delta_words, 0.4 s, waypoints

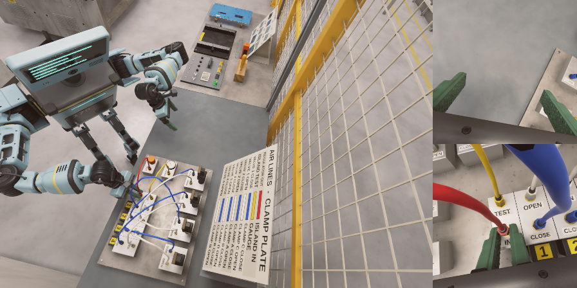R -252 978 300, 55 83 -13, -21 -2 -98, 15. L -113 830 636, 49 87 5, 9 1 -100, 110. Base. Camera 1062, 10 85 52, 99 -11 0

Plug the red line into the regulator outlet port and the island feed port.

R down 10 away 1 close 15 L right 0
